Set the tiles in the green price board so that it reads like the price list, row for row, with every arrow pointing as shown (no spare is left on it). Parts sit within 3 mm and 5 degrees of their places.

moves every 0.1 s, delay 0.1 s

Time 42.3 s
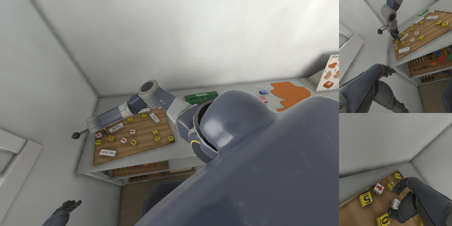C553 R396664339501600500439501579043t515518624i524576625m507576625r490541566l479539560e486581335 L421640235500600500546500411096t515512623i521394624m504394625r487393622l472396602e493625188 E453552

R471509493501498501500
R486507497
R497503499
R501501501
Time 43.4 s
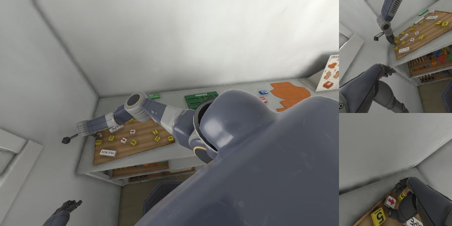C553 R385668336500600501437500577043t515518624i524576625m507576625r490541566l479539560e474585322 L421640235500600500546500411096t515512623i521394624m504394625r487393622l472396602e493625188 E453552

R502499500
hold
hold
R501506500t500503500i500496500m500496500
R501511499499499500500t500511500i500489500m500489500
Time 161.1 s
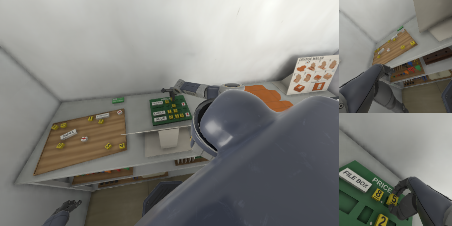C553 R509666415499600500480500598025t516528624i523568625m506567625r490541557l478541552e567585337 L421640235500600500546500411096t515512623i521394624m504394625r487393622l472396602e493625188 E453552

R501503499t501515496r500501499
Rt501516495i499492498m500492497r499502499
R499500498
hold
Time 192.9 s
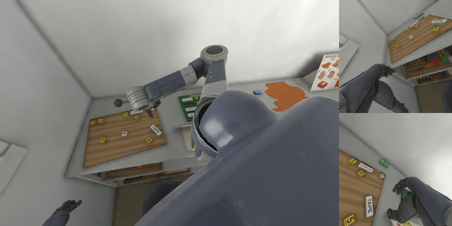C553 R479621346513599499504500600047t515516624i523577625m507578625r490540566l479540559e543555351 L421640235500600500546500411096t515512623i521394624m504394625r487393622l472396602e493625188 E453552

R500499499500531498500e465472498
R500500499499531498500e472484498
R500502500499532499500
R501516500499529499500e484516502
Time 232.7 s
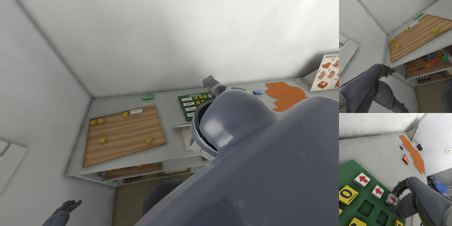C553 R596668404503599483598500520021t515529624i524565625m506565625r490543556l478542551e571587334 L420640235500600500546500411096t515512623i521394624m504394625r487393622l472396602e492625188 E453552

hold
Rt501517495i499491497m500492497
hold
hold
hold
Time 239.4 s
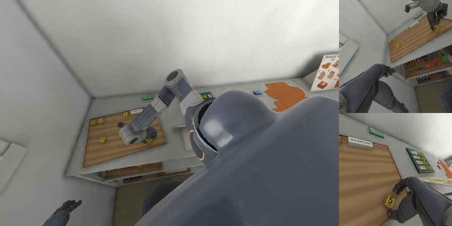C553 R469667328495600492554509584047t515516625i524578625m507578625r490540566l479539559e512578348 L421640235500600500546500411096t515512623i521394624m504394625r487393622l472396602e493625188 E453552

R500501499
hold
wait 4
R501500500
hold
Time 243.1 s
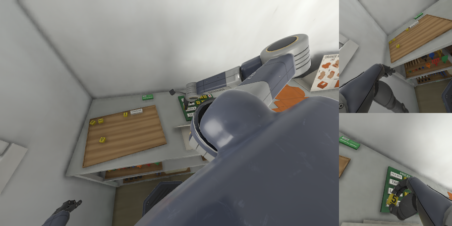C553 R532644376499600491513509599025t515528624i524567625m506567625r490543556l478542551e582541327 L420640236500600500546500411096t515512623i521394624m504394625r487393622l472396602e492625188 E453552

R546499535500491500500e511499486
R544499533501491500500t502520494e505498493
R541498531501491500500e508508493
R540498531501492500500e512519492
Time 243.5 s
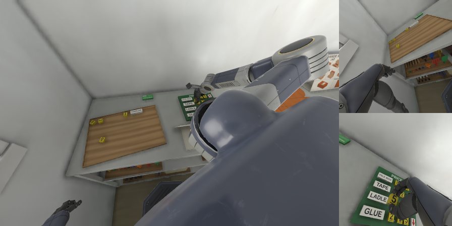C553 R552644392500600491500509600025t515528624i524567625m506567625r490543556l478542551e586540321 L420640235500600500546500411096t515512623i521394624m504394625r487393622l472396602e492625188 E453552

R540499529500492500500
R541501530500491499500t502519494i499490497m499491497
R542506532501491499500
R540516529501491500500
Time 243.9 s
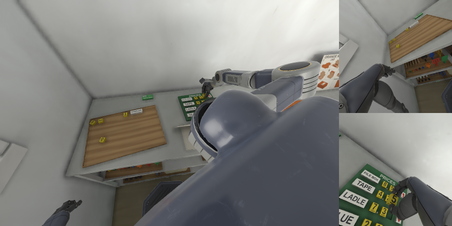C553 R570645406501600491488509599025t515528624i524567625m506567625r490543556l478542551e591552318 L420640235500600500546500411096t515512623i521394624m504394625r487393622l472396602e492625188 E453552

R530533521501493500500e489549512
R518544513500496499500
R507541505
R501531500
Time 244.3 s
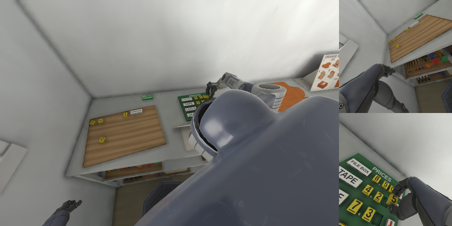C553 R581660414501600490480510598025t515528624i524567625m506568625r490543556l478542551e587574322 L420640235500600500546500411096t515512623i521394624m504394625r487393622l472396602e492625188 E453552

R500519499
R500510499
R500505499
R500502499
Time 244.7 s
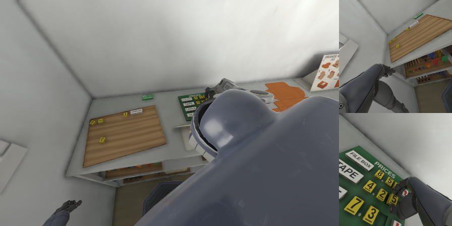C553 R582668414502600491480509598025t515528624i524567625m506567625r490543556l478542551e584582323 L420640235500600500546500411096t515512623i521394624m504394625r487393622l472396602e492625188 E453552

hold
R500499499
hold
hold
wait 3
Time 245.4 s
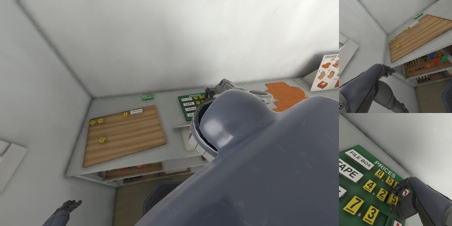C553 R582668414502600491480509598025t515528624i524567625m506567625r490543556l478542551e584582323 L420640235500600500546500411096t515512623i521394624m504394625r487393622l472396602e492625188 E453552

R499498499
hold
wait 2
R499501499
R499503499
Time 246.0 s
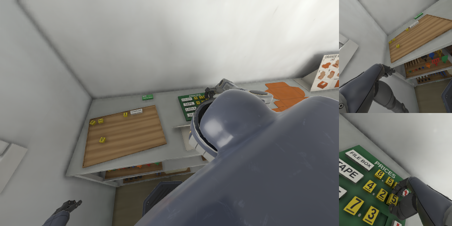C553 R581668414502600491480509598025t515528624i524567625m506568625r490543556l478542551e584582323 L420640235500600500546500411096t515512623i521394624m504394625r487393622l472396602e492625188 E453552

R499505499
R500504499
R500504499
R499503498
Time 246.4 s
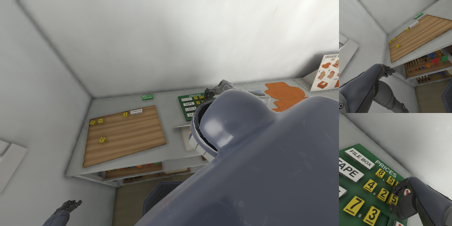C553 R581670414502600491480509598025t515528624i524567625m506567625r490543556l478542551e583584324 L420640235500600500546500411096t515512623i521394624m504394625r487393622l472396602e492625188 E453552

R499503498
hold
hold
hold
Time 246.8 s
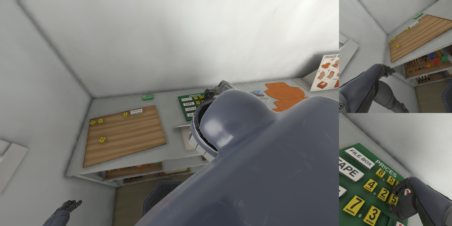C553 R581671415502600492480508598025t515527624i524567625m506567625r490543556l478542551e582584324 L420640236500600500546500411096t515512623i521394624m504394625r487393622l472396602e492625188 E453552

hold
Rt501520494i498489497m500491497
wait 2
R499501498t500511498i500495499m500496499
R499500498t500501500i501500500m500501500
Rt500499500i500502500m500502500
Rt500498500i500503500m500503500
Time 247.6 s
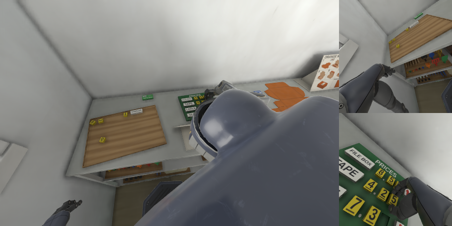C553 R581671414502600492480508598026t515526624i524567625m506567625r490543556l478542551e583584324 L420640236500600500546500411096t515512623i521394624m504394625r487393622l472396602e492625188 E453552

R499499499t500497499i500504500m500505500
R499495499t500492499i500508500m500510500r500499502l500499501
R495486497500500500500t500492500i500507500m500512501r500500504l501497503e508486498
R488478494i500505500m500508501r500499504l501498505e513476495
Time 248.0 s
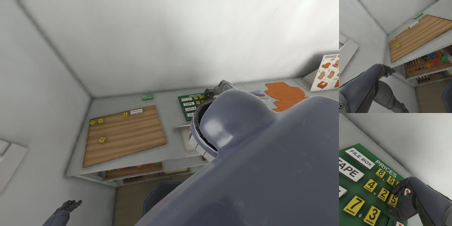C553 R581670414502600491480509598035t515522624i524572625m506572624r490543557l478541551e583584324 L420640235500600500546500411096t515512623i521394624m504394625r487393622l472396602e492625188 E453552

R472478486500501501500m500502500l500499503e514469494
R455483478500502502500m500499500r500497504l500500502
R447489474501503502500r500498505l500500502
R445494473500503502500
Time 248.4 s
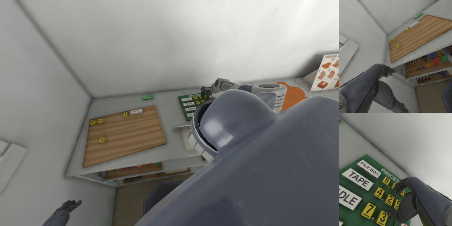C553 R569662409501600492481508598047t515516624i524577625m506579625r490541561l478539555e588571322 L420640235500600500546500411096t515512623i521394624m504394625r487393622l472396602e492625188 E453552

R447496474500503502500l501500502e489467515
R449497475500503502500r500500501l501500502e491481510
R448497475500503502500r500500501e497502503 Le500501500
R447497474500504502500l500500502e501518499 Le502498500
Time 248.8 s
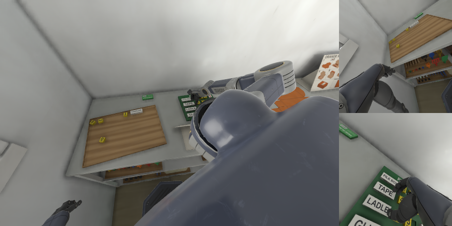C553 R547660398499600493485507599047t515516624i524577625m506578625r490540565l479539558e586556326 L420640235500600500546500411096t515512623i521394624m504394625r487393622l472396602e492625188 E453552

R446497474501504502500l500500501e500524500
R445498474501503502500
R444498475501503502500
R445498475500503502500e482525514
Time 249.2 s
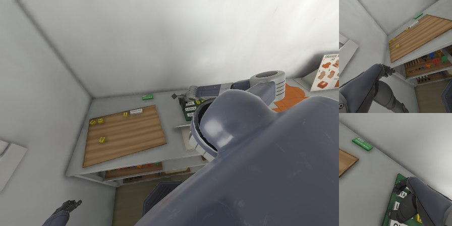C553 R523659387496600493489506599047t515516624i524577625m506578625r490540566l478539559e585566327 L420640235500600500546500411096t515512623i521394624m504394625r487393622l472396602e492625188 E453552

R445499474500503502500e477523517
R445500473501502502500e471523519
R445500473501502501500e467525519
R445500474501503501500e461525519
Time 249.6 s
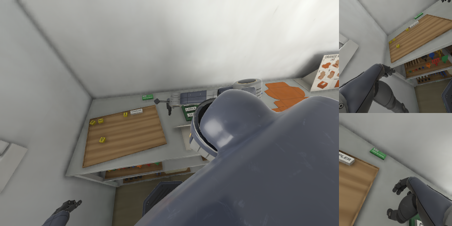C553 R499659377493600495493505600047t515516624i524577625m506578625r490540566l478539559e575577334 L420640235500600500546500411096t515512623i521394624m504394625r487393622l472396602e492625188 E453552

R445501473500503502500e456523518
R445501473500503502500e452521516
R445501473501503501500e448520513
R445501473501503501500e445519509
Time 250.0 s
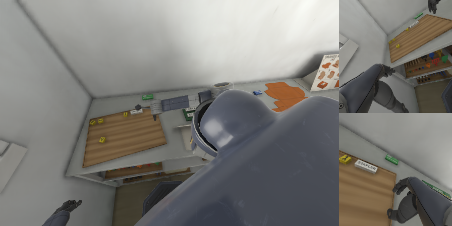C553 R475660366490599495498504600047t515516624i524577625m506578625r490540566l478539559e557587342 L421640235500600500546500411096t515512623i521394624m504394625r487393622l472396602e493625188 E453552

R446501473501503502500e444516505
R446501473501502502500e443514500
R445502474501502502500e441511496
R445502474501503502500e440508491
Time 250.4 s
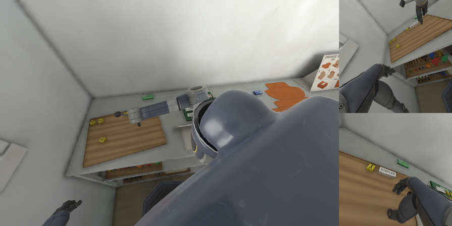C553 R451660355488599497502503600047t515516624i524577625m506578625r490540566l478539559e532595344 L421640235500600500546500411096t515512623i521394624m504394625r487393622l472396602e493625188 E453552

R445503473501503502500e440505486
R445503473501502502500e441503482
R446503473501502502500e442500477
R446503473501502502500e443498472
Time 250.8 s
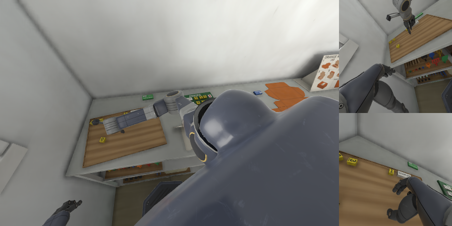C553 R426662344486599499507502600047t515516624i524577625m506578625r490540566l478539559e506597339 L421640235500600500546500411096t515512623i521394624m504394625r487393622l472396602e493625188 E453552

R446505474501502502500e445496466
R448506474501503502500e448495460
R457507478e457494461
R469508484501501501500
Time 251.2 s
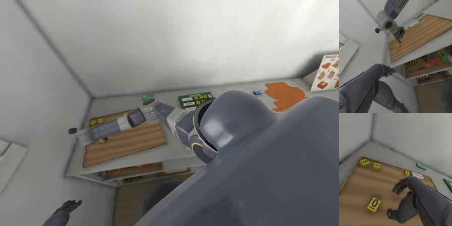C553 R403664333484599501511501599047t515516624i524577625m506578625r490540566l478539559e482595324 L421640235500600500546500411096t515512623i521394624m504394625r487393622l472396602e493625188 E453552

R483507492501501501500
R495504497
hold
R502500501
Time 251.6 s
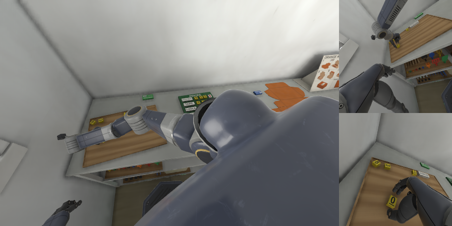C553 R394667328483599502512500599047t515516624i524577625m506578625r490540566l478539559e473594314 L421640236500600500546500411096t515512623i521394624m504394625r487393622l472396602e494625188 E453552

hold
R501500500
Rt500502500i500499500m500499500
R502504500t500510500i500490500m500490500
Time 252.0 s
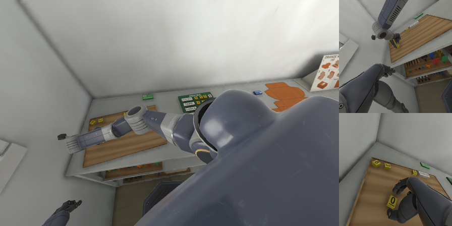C553 R394668329483599502512500599047t515516624i524577625m506578625r490540566l478539559e473594314 L421640235500600500546500411096t515512623i521394624m504394625r487393622l472396602e493625188 E453552

R503510501t500512500i500488500m500488500
R502509501t500501500i500499500m500498500
R501504500t501511498i499495499m500496499r500500498l500500499
Rt502525492i499489497m500489496r500500497l501500497
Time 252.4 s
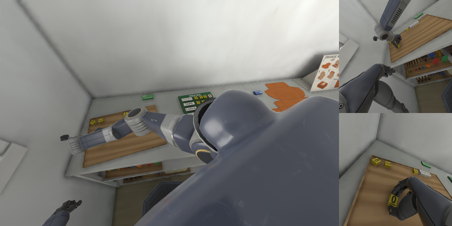C553 R394671329483599502512500599032t515523624i524570625m506570625r490540566l478539559e473596313 L421640235500600500546500411096t515512623i521394624m504394625r487393622l472396602e493625188 E453552

Rt504537485i498481494m499482493r500500497
R501497499i498482494m499483493r500500497l501501497
R501494500i498482494m499483493r500500497l501501497
R501488500t503531488r500500497
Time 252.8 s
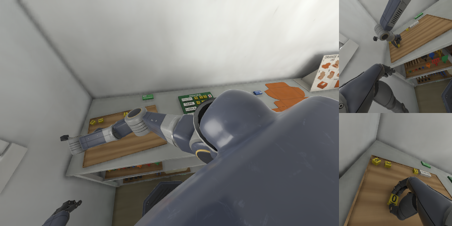C553 R394671329483599502512500599024t515529623i523568625m506568625r490540562l479540556e473596313 L421640235500600500546500411096t515512623i521394624m504394625r487393622l472396602e493625188 E453552

R502483500t503529489i498483495m500484494r500500497l500500498
R513482505500499501500t502526491i498486496m500486495r500501497l500500498
R530484511500498501500t502522492i498488497m500489496l500500498e529501535
R545488517500498500500t502519494i499490498m500491497r500501498l500501498e542503541
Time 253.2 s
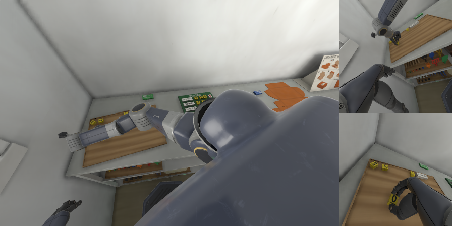C553 R398664331482598502511500599024t515528624i523567625m506568625r490540559l479540553e477595318 L421640236500600500546500411096t515512623i521394624m504394625r487393622l472396602e494625188 E453552

R554491520500497500500t501516495i499491498m500492497r500501498e550506539
R558494521500497500500t501515496e556507535
R558495521500497500500t501515496i499491498r500501499l500501499e558505529
R558496521500497499500r499501499e560502523
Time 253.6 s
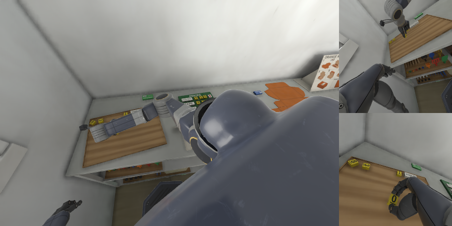C553 R421660339482598502507500600025t515528624i523567625m507568625r490541557l478541551e498597335 L421640235500600500546500411096t515512623i521394624m504394625r487393622l472396602e493625188 E453552

R558496521500497499500t501519494i499491497e561499517
R558497521500498500500m499491497r500501499e563496512
R558498521499498500500t502520494i499490497e563492508
R558498522500497499500t502522493i499489497m499490497r500501500e563489503
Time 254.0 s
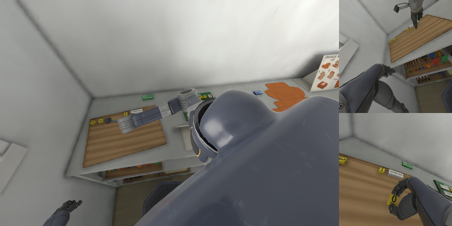C553 R446659348481598501503500600025t515528624i524567625m506568625r490542556l478542551e525597343 L421640235500600500546500411096t515512623i521394624m504394625r487393622l472396602e493625188 E453552

R558498522500497499500t503524492m500489496e563485498
R558498522500497500500e562481492
R558499522500497500500t503523492e560476488
R558499521500498499500t502522493e556476483
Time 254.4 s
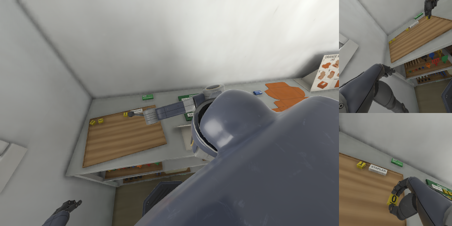C553 R471659358482598500498500600025t515528624i524567625m507568625r490543556l478542551e553590342 L421640235500600500546500411096t515512623i521394624m504394625r487393622l472396602e493625188 E453552

R558499521500498499500m499490496e552473479
R557499521500497500500e548470476
R557499521500497500500t502521493e542468475
R558499521500498500500t502520494i498490498m500491497e534469475
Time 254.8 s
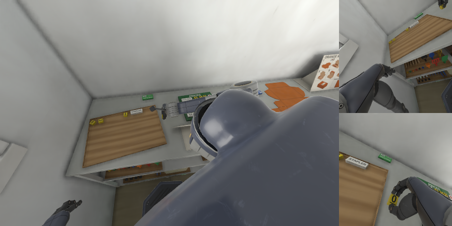C553 R496659367482598499494500600025t515528624i524567625m506568625r490543556l478542551e576579333 L420640235500600500546500411096t515512623i521394624m504394625r487393622l472396602e493625188 E453552

R558500522500498500500i498490497e528469476
R557500521500497500500e522467479
R557500521500497500500t502519494i499490497e515468484
R557500521500497500500e508471489
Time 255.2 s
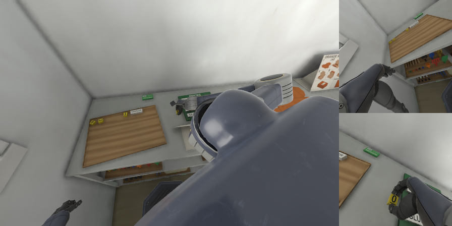C553 R521659377482598498490500600025t515528624i523567625m507568625r490543556l478542551e588565323 L420640236500600500546500411096t515512623i521394624m504394625r487393622l472396602e492625188 E453552

R556501521500497500500e501472497
R556501521500497500500e497474501
R556501521t502520494e492480506
R549501519501498500500e492488508
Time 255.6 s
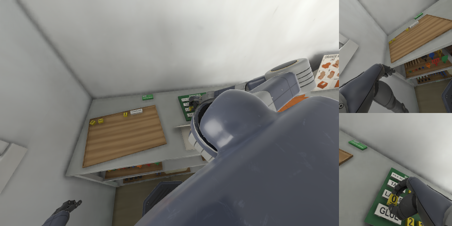C553 R547660387483598497486501599025t515528624i523567625m507568625r490543556l478542551e590552320 L420640236500600500546500411096t515512623i521394624m504394625r487393622l472396602e492625188 E453552

R539500515501498500500e498500503
R533502511500498500500e502507499
R537503512500498500500e503511498
R545504516500498500500e503518499
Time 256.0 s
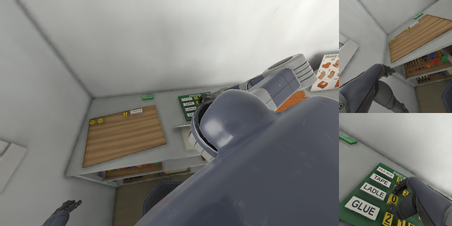C553 R564661393482598497483500598025t515528624i523567625m507568625r490543556l478542551e588550322 L420640235500600500546500411096t515512623i521394624m504394625r487393622l472396602e492625188 E453552

R548506518500498500500e503526499
R541508515e502531499
R529510509500499500500e501529498 Le498503500
R513509504e500521498
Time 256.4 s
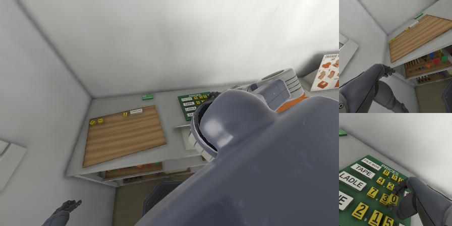C553 R582664400482598496480500598025t515528624i523567625m507568625r490543556l478542551e589560321 L420640235500600500546500411096t515512623i521394624m504394625r487393622l472396602e492625188 E453552

R503507501501500499500e500513498
R499505499e501509497
R500502499
hold
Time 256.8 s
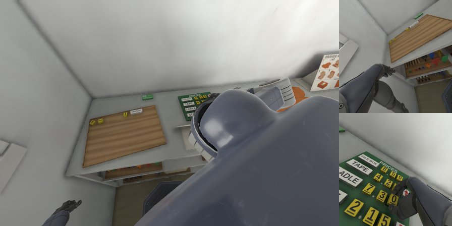C553 R585668401483598496480500598025t515528624i523567625m507568625r490543556l478542551e590568320 L420640235500600500546500411096t515512623i521394624m504394625r487393622l472396602e492625188 E453552

hold
hold
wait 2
R499501499500501500500
R499503498500502500500
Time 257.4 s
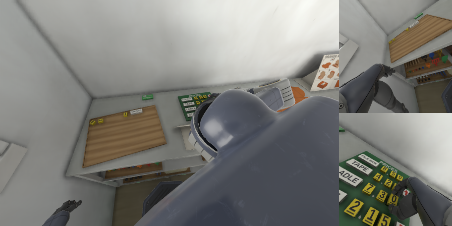C553 R585668401483598496480500598025t515528624i523567625m507568625r490543556l478542551e590568320 L420640235500600500546500411096t515512623i521394624m504394625r487393622l472396602e492625188 E453552

R499505498
R500505499
R499504500
R500503499
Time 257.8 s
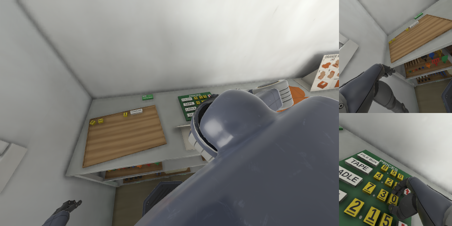C553 R584670401483598497482500598025t515528624i523567625m507568625r490543556l478542551e589570320 L420640235500600500546500411096t515512623i521394624m504394625r487393622l472396602e492625188 E453552

hold
hold
hold
hold
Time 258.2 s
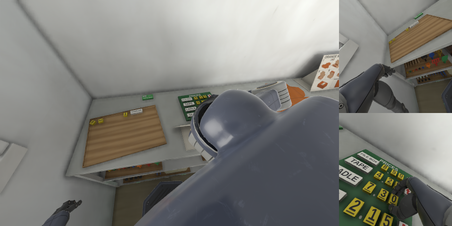C553 R585671401483598497481500598025t515528624i523567625m507567625r490543556l478542551e589571320 L420640235500600500546500411096t515512623i521394624m504394625r487393622l472396602e492625188 E453552

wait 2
R499500499t501510498i499495499m499495499
R499499499t500499500i500499500m500499500
Rt500499500i500502500m500502500
Rt500498500i500503500m500503500
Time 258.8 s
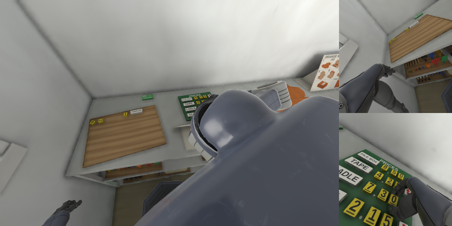C553 R584671401483598497482500598027t515526624i523567625m506568625r490543556l478542551e589571320 L420640235500600500546500411096t515512623i521394624m504394625r487393622l472396602e492625188 E453552

R500498499t500497500i500504500m500505500
R500494499t500492500i500507500m500508500r500499502l500499501
R498485498t500493500m500509500r500500504l501498505
R493476497501499501500m500504500r500499504l500499504
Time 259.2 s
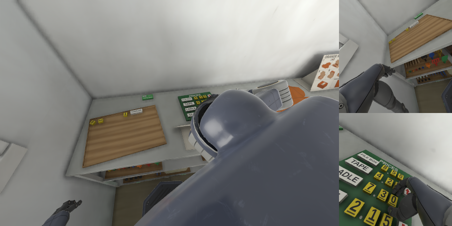C553 R584670401483598497482500598039t515520624i523574625m506574625r490542557l478541551e589570320 L420640235500600500546500411096t515512623i521394624m504394625r487393622l472396602e492625188 E453552

R476476491502498500500r500498506l501498504
R458481484r500498505l500499504
R448487481501499499500r500499504l501499504
R446491480501499498500
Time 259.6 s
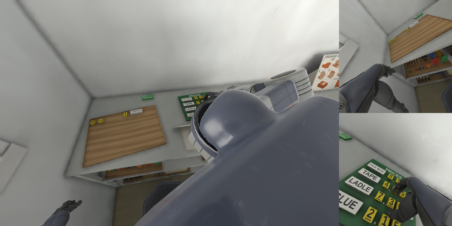C553 R571661397483599498480498598044t515517624i523576625m506577625r490540564l478539557e592558318 L420640235500600500546500411096t515512623i521394624m504394625r487393622l472396602e492625188 E453552

R445494480501499498500r500500502
R445495480501500498500l500500501
R444495480501500499500
R445495479501499499500
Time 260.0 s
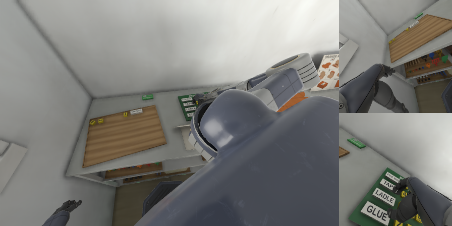C553 R548658388486599500479497598044t515517624i523576625m506577625r490540566l479539559e589549321 L420640235500600500546500411096t515512623i521394624m504394625r487393622l472396602e492625188 E453552

R445494479502499499500
R446493480502499499500e477495523
R446493480502499499500e475499524
R446492480502499499500e484511517
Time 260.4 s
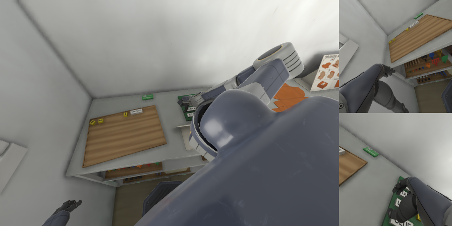C553 R524656380488599502478495597044t515517624i523576625m506577625r490540566l478539560e581546329 L420640235500600500546500411096t515512623i521394624m504394625r487393622l472396602e492625188 E453552

R446490480502499500500e492525511
R447489480502499500500e490525513
R447487480503500500500e477520520
R447486480503500500500e467513524
